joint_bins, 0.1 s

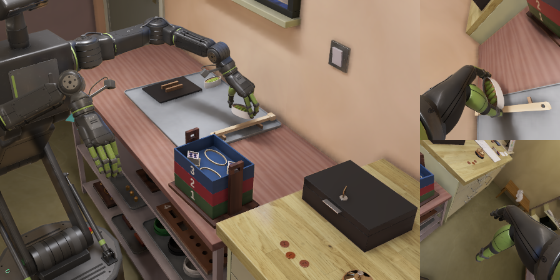R joints 93 18 -71 89 -122 95 -117, 560 -29 274, 0 0 -100, 100 0 0, 96, tips 15 -12 123, 21 106 124, 4 106 125, -13 107 122, -28 104 102. L joints 98 99 -100 90 81 -50 -1, 403 628 129, -2 14 -99, -99 -14 0, 87, tips 15 3 125, 24 -99 126, 6 -98 125, -10 -42 56, -22 -41 51. Torso joints 369. Base. Camera 1657 -608 1108, -64 55 -54, 65 76 0

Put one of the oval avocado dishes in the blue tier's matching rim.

128 128 128 128 128 128 128 255 128 128 128 128 128 128 128 128 128 128 128 128 128 128 128 128 122 132 134 125 123 136 191 128 128 128 128 128 128 128 128 128 128 128 128 128 128 128 128 128 128 128
